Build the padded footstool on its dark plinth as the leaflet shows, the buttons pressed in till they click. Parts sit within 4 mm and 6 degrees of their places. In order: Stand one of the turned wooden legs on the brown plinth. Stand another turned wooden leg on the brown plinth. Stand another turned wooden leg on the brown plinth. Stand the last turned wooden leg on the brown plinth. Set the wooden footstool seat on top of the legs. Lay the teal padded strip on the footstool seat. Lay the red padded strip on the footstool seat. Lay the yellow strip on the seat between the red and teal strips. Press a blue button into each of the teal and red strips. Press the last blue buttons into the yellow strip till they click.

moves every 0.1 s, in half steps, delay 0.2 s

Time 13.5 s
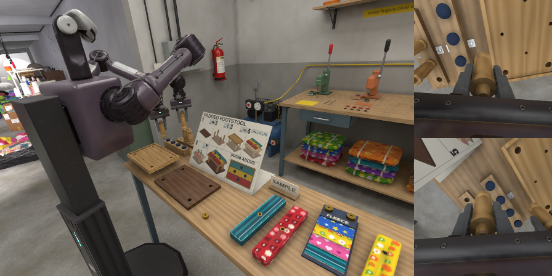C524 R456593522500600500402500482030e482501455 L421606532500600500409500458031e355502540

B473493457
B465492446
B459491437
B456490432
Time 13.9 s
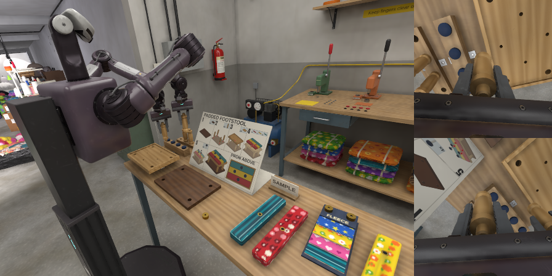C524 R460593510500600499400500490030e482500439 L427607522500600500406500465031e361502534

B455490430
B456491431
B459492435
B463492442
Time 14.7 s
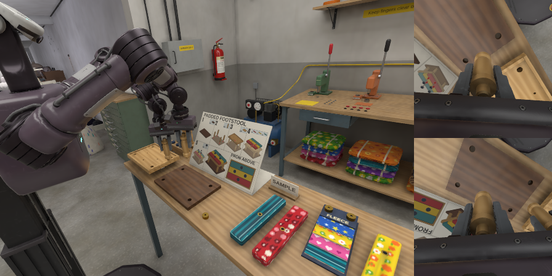C524 R466592438500600500404500529030e460501367 L440606463500600500400500503031e384502500

hold
hold
hold
hold
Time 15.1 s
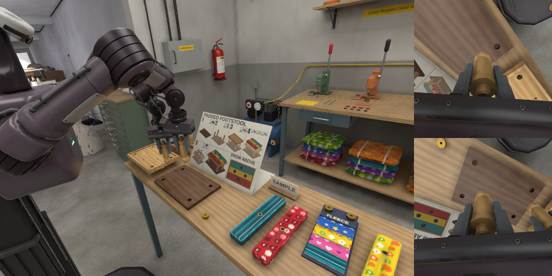C524 R466593433500600500405500532030e456501362 L440606458500600500400500507031e386502497

hold
hold
hold
hold
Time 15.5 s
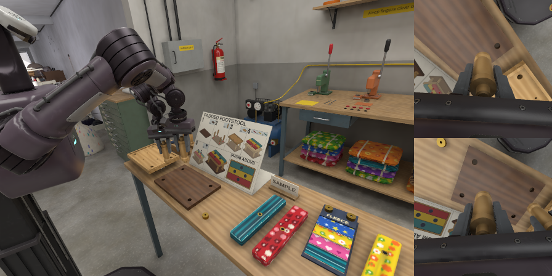C524 R465592432500600500405500532030e457501361 L440606458500600500400500507031e385502497

hold
R514516504 L487512494
R533538510 L473526491
R549558517 L463540489
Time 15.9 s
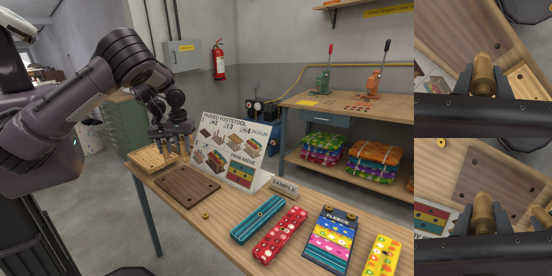C524 R466593433500600500405500532030e457502362 L440607458500600500400500507031e385502497

R562570522 L462548488500498500500
R568574525501498498500 L465542490
R564572523 L470532489
R553560518 L482516492
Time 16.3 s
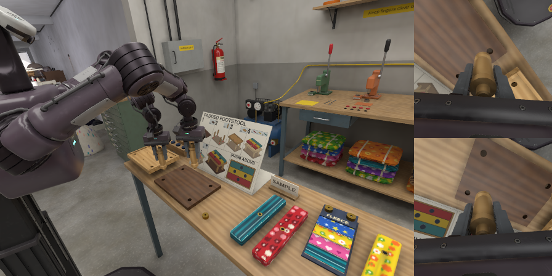C524 R476605436499600499405499532030e459508368 L434615456500600500400500506031e386506499

R538544512
R520522504
R504504500e501518507
R499498497501500498500
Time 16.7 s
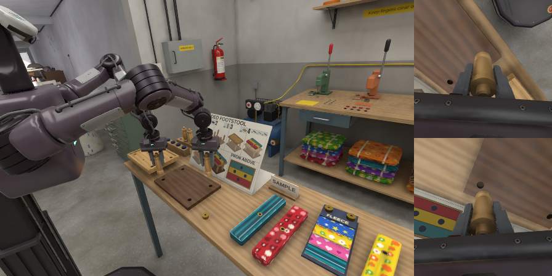C524 R489618441499600500405500531030e459519377 L430619455500600500400500506031e387508500

hold
hold
hold
hold
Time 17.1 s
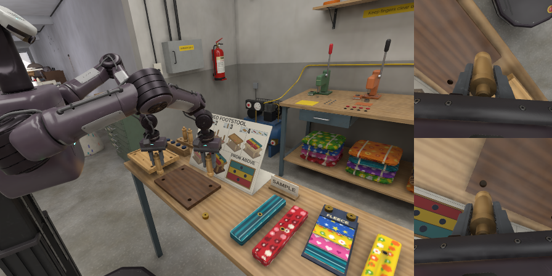C524 R490619441500600500405500531030e459521377 L430619455500600500400500506031e387508500

R492512488 L499514508502500501500
R488526477 L498528519
R492528479 L498528514e506512501
R495522487 L499522508
R496520494 L498518504
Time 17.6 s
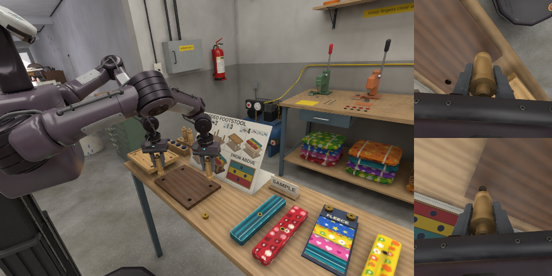C524 R488623438500600500405500531030e461522375 L430623458500600501400500506031e387510500

R496518498 L497518501
R496518498 L498520499
R499518497 L499520497
R499518497 L499518497
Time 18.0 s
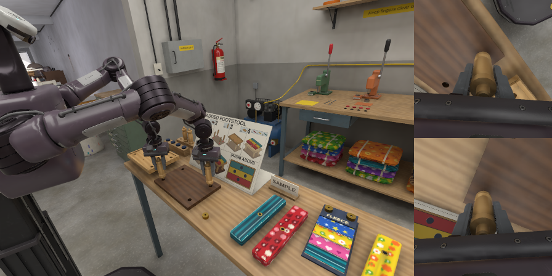C524 R488628438500600500405500531030e461525375 L430628458500600501400500506031e388512500

R496518498 L498516499e508524501
R496510498 L498508499
hold
hold
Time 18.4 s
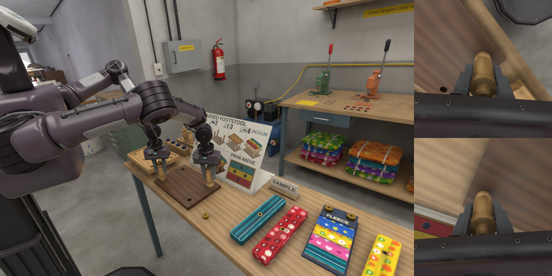C524 R488632438500600500405500531030e462527375 L430632458500600501400500506031e390516500

hold
R498498499499500502517 L498500499500500500517
hold
hold
hold
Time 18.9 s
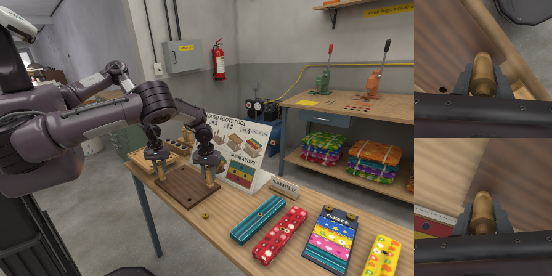C524 R488632438500600500405500531030e461528376 L430632458500600501400500506031e390516501

hold
L499498497
R497496497 L499494497
R499480497 L499478497
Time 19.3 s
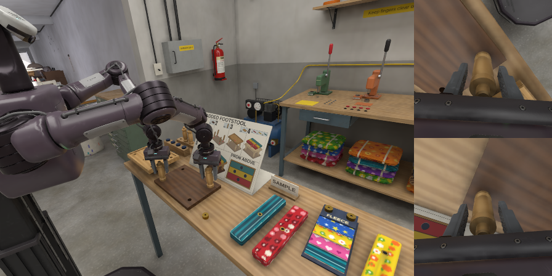C524 R488632438500600500405500531047e461528376 L430632458500600501400500506048e390517501

R499460497 L498458499
R499444497 L496438498
R496434498500500500503e493462495 L498426499500498500503
R488420503500496500500e490456498 L503426508502492501500
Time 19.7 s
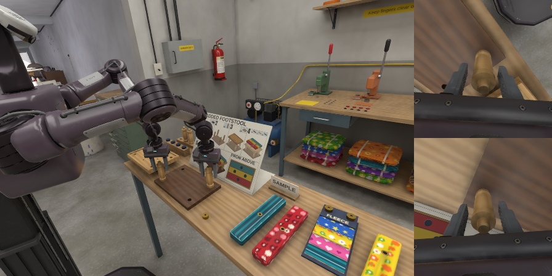C524 R488628438500600500405500531047e461525375 L430628458500600501400500506048e388514501

R477414512500492500500e484450502 L510434517500482500500
R461418525500484500500e480454511 L517450527500474500500
R448428534500476500500e478462521 L519466532500468500500
R442432538499474502500e474464526 L516478529500472500500
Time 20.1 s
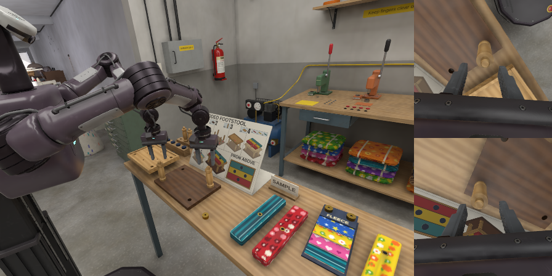C524 R486611439500600500404500528050e459515373 L431612460500600501400500499051e382506502

R443436537499476502500 L513484521498478499500
R451446529500480500500 L507490509
R464460519500484500500
R479478508 L499500497502500501500
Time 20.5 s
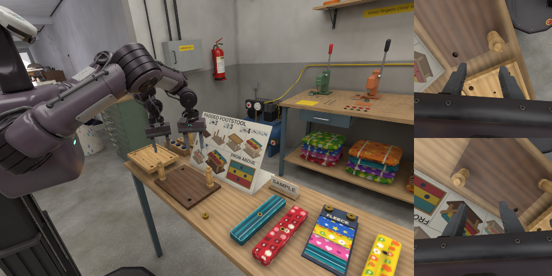C524 R473595448500600500400500508050e453504378 L435606467500600500403500477051e379505504

hold
hold
hold
hold
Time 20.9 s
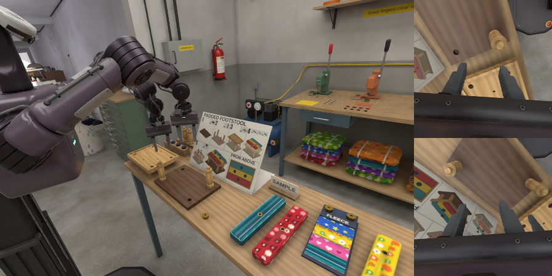C524 R469591450500600500400500503050e452503379 L435606467500600500403500477051e379505504

L497498497
hold
hold
L500498496
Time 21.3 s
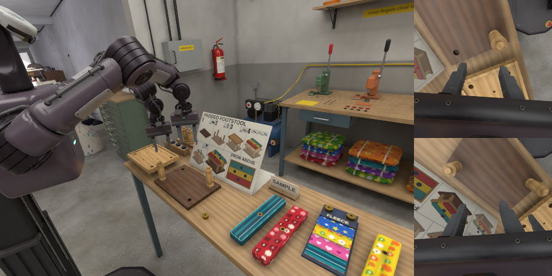C524 R469591450499600500400499503050e452503379 L435606467500600500403500477051e379505504

hold
hold
hold
B502501503
B508502513
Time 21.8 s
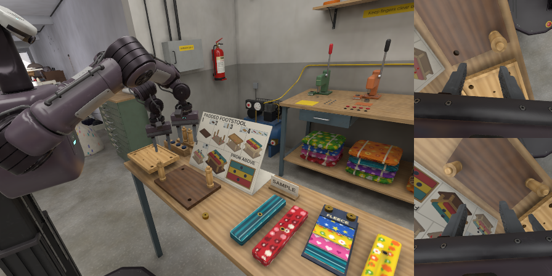C524 R469591450499600500400499503050e452503379 L436606467500600500403500477051e379505504

B516505527
B525508540
B532511551
B537513559
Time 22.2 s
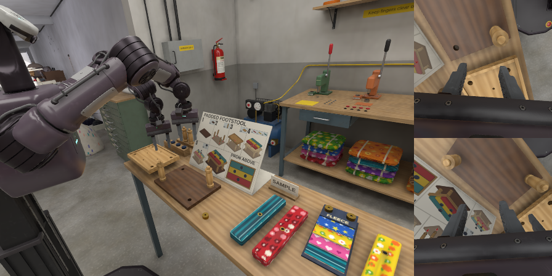C524 R469590456500600500400500499050e455503385 L434606471500600501404500473051e377505507

B540514565
B541515568
L493496497501500498500 B540515568
B539514565
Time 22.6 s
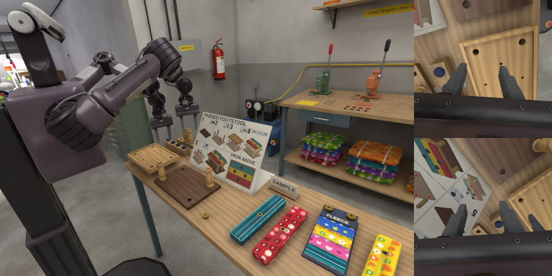C524 R466591495499600500402499479050e467503426 L429607503499600500411499454051e364505527

B535513559
L500498496 B530511550
B524508539
B516505526
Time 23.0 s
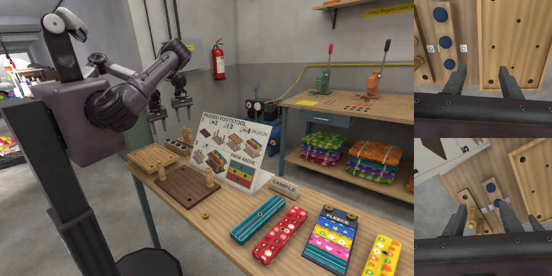C524 R455591529500600499408499461050e469503459 L417607529500600500422500438051e349505540

B507502513
hold
hold
hold
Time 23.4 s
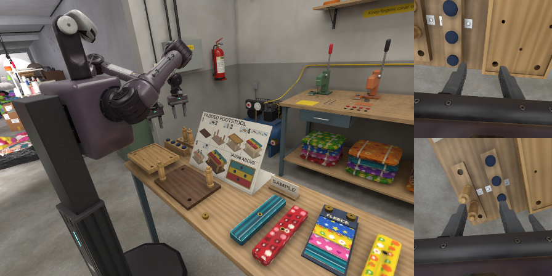C524 R449591540500600499411499454050e469503468 L412607538500600500426500432051e344505543

hold
hold
hold
hold
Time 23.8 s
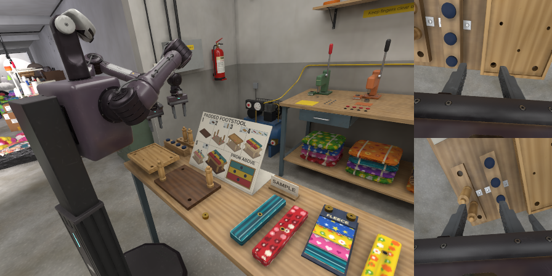C524 R450591539500600500411499455050e469503468 L412606537500600501426500433051e345505542

hold
hold
R509518510 L510498513
R519540526 L517500531
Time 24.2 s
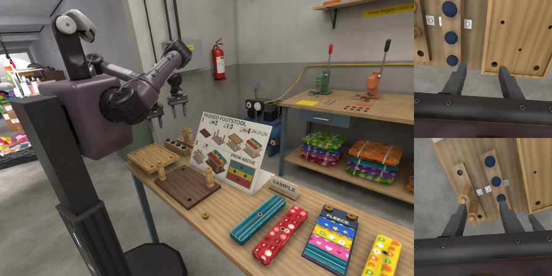C524 R450591539500600500411499454050e469503468 L412606537500600500426500433051e345505542

R528558536 L520500539
R530564541501498498500 L520500535
R529562539 L512498518
R524558530
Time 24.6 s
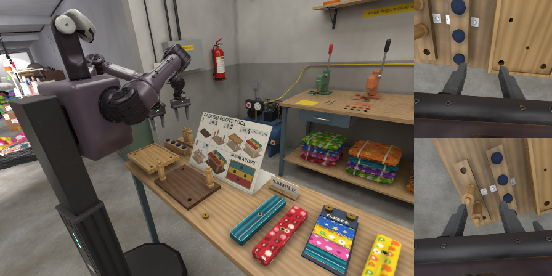C524 R453599544499600499411499455050e467509473 L415606543500600500426500433051e347506542

R513558516503500499500
R506560502
R503564497
R502566496 L501500498
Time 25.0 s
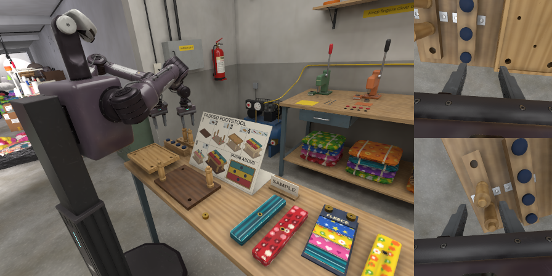C524 R458613552500600499411500454050e462520479 L416606546500600500426500433051e348506542

R499562497e491560511 L501500498498500499500
R500552496e492558508
R500530496
R500508496
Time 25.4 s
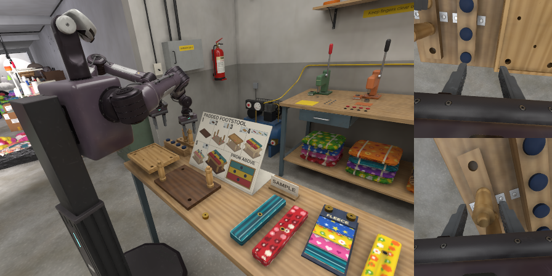C524 R459627552500600500411500454050e462530481 L417606546500600500426500433051e348506543

hold
hold
hold
R500498496
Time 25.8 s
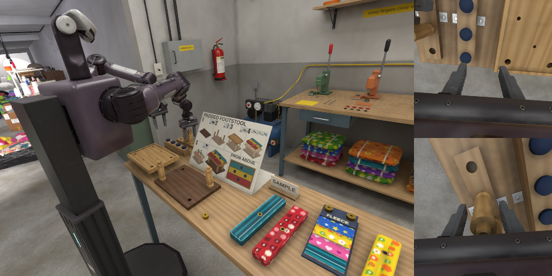C524 R459631552500600500411500454050e462534481 L416606546500600500426500433051e348506543

L501500498
L500500500
hold
hold
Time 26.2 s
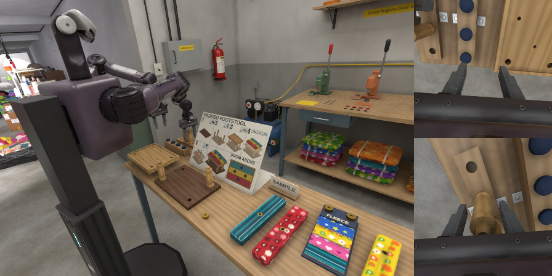C524 R459631552500600500411500454050e462534481 L417606546500600500426500433051e348506543

hold
R500498496500500500467
hold
hold
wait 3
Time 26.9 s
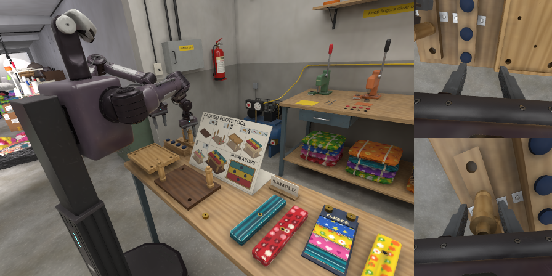C524 R459631552500600500411500454040e461534481 L417607546500600500426500433051e348506543

hold
hold
R500488496
R500468496
R501446494
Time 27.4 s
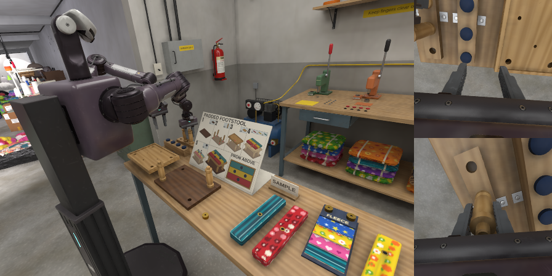C524 R459631552500600500411500454030e461534481 L417607546500600500426500433051e348506543

R501430494
R501426478500490500500 L499500491
R499430452500472500500 L501502483
R502442425499456502500e559438449 L519504491
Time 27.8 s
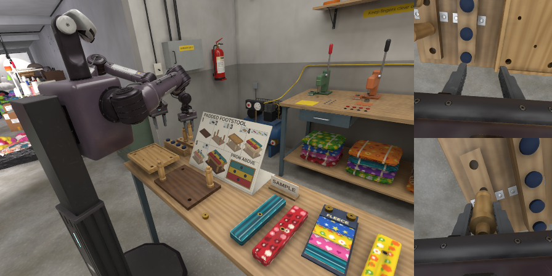C524 R459619552500600500412501453030e463527480 L417607546500600500426500433051e348506543

R500458404499444502500e561440439 L553504518502498501500
R501470396499438502500e557448433 L577504539
R501474396497436501500 L584506549
R503476397498436499500 L583506551
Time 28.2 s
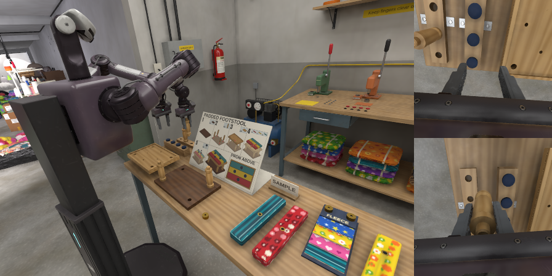C524 R458607535500600501434501425030e476513468 L424608548500600500427500432051e353507542

R507480397498434499500 L577506548
R516488396499434502500 L569504543
R526498398499434502500e536482422 L555502534
R535508402498436499500e538500423 L535500519
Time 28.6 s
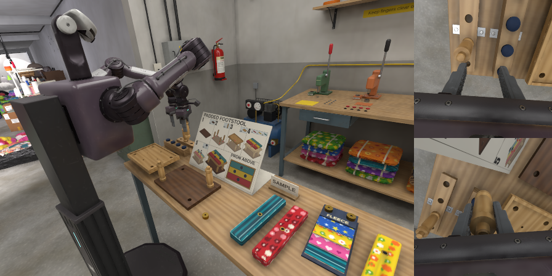C524 R461602510500600501485501401030e490503446 L444610560499600500427499432051e376514535

R542514407498436499500e541518420 L512500507
R537516418500442500500e538528423 L499500502
R530512435500454500500e532532435
R519508456498470499500e518524462
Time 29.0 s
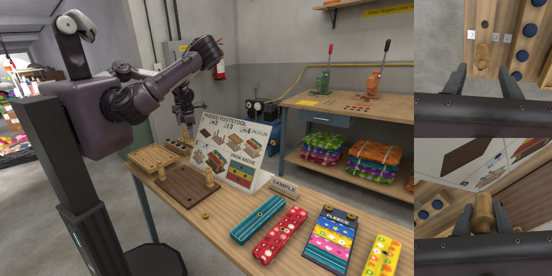C524 R469605492499600500527500404030e496504432 L449610563500600500427500432051e382517532

R506502481
hold
hold
hold
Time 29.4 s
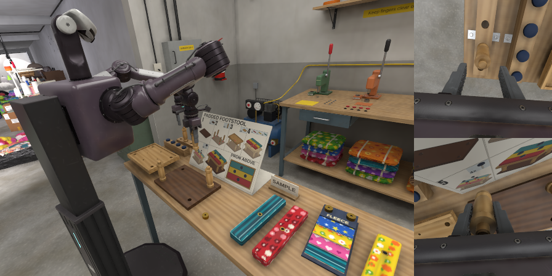C524 R473607484499600500544500410030e501509421 L449610563500600500427500432051e382517532

hold
hold
L493496497
hold
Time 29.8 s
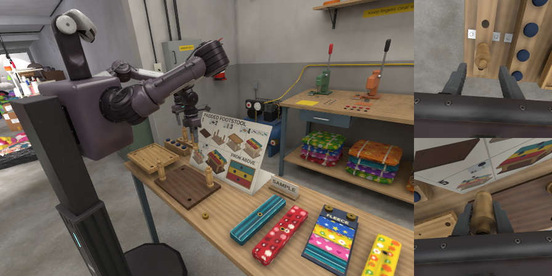C524 R473606484500600500544500410030e501508422 L449610563500600500427500432051e382517532

hold
hold
hold
L496516498
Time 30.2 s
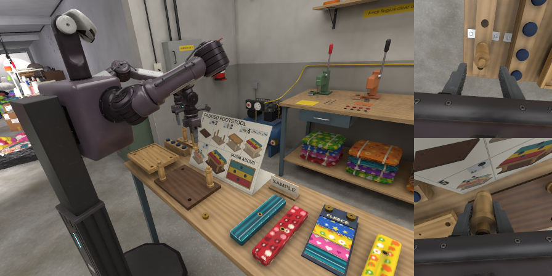C524 R473606484500600500544500410030e501508422 L448609563500600500427500432051e381517533

L497536501
L497548503
L495552502e514550502
L496554498e512554503
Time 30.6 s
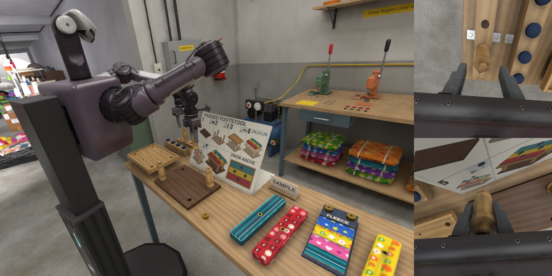C524 R473606484500600500544500410030e501508422 L449615563500600500427500432051e382519533

L494554498e511548500
L496548498
L496540498
L494522498
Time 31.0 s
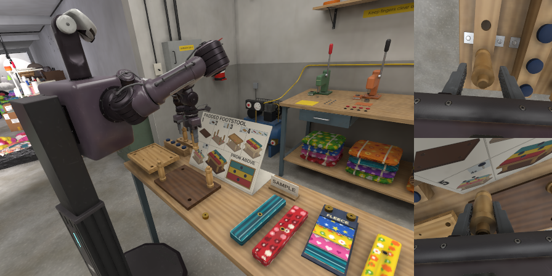C524 R473606484500600500544500410030e501508422 L449627563500600500427500432051e384529534

L496506498
hold
hold
hold
hold
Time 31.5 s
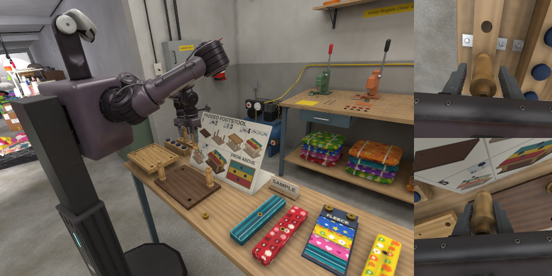C524 R473606484500600500544500410030e501508422 L449631564500600500427500432051e384533534

L496498500
hold
hold
hold
L494498498500502500467
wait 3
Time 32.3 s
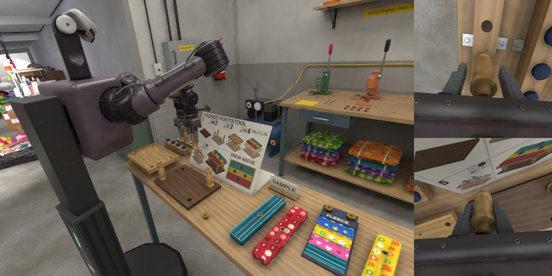C524 R473606484500600500544500410030e501508422 L449631564500600500426500432051e384533534

hold
hold
hold
hold
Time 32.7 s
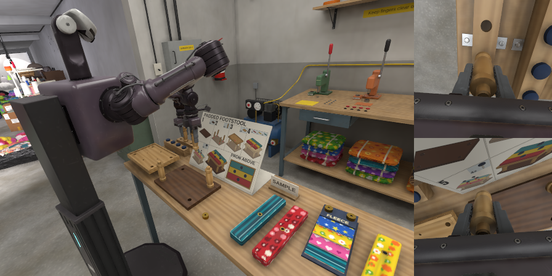C524 R473606484500600500544500410030e501508422 L448631564500600500426500433031e384533534

L496488498
L496470498
L496450498
L494434498
L496430489500504500500
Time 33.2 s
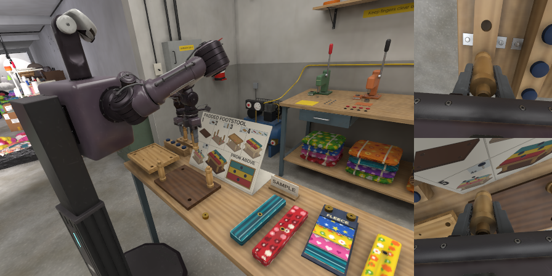C524 R473606484500600500544500410030e501508422 L449629564500600500426500433031e384531534

L498434473500512500500
L500450459500522500500
L501468448499530502500
L504480441497534501500
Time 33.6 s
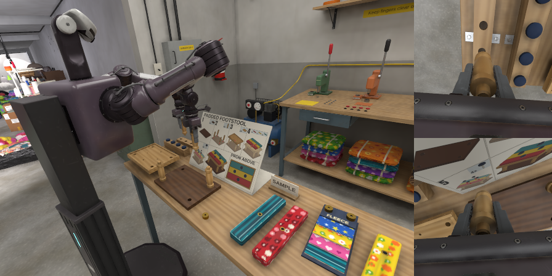C524 R473606484500600500544500410030e501508422 L449613560500600501422501438031e380520534

L504482439498534499500
L504484441500534500500e503476488
L504484441500534500500
L503486447500530500500
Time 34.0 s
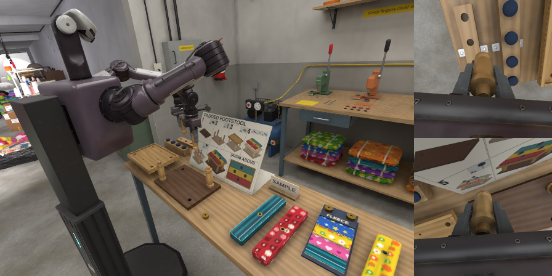C524 R473606484500600500544500410030e501508422 L450609549500600500410500457031e380516534

L503488458498524499500
L500492474498516499500
L497496488
hold
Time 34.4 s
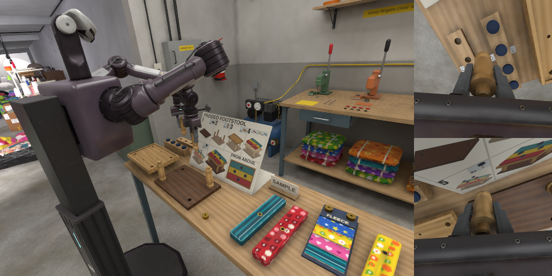C524 R473606484500600500544500410030e501508422 L452606538500600500402500478031e380511531

L496498500
hold
B496499497
B486498489
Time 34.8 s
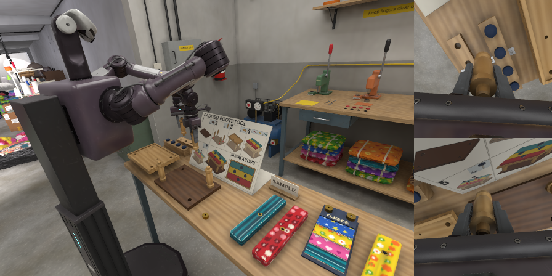C524 R473606484500600500544500410030e500508422 L452606536500600500402500481031e380511531

B472496477
B458494466
B448493458
B443493455
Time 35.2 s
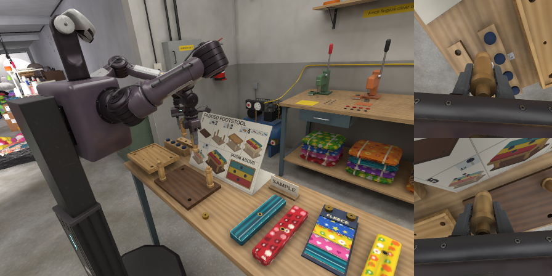C524 R472607473499600499540499408030e495508403 L453607527500600499401499485031e381510521

B443493455
B448493458
R500502511 B458494465
B470496475
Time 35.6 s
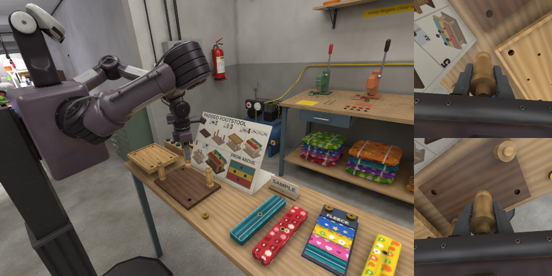C524 R465606439500600501528501404030e483508373 L454605494500600500400500498031e382510502

B484498486
hold
hold
hold
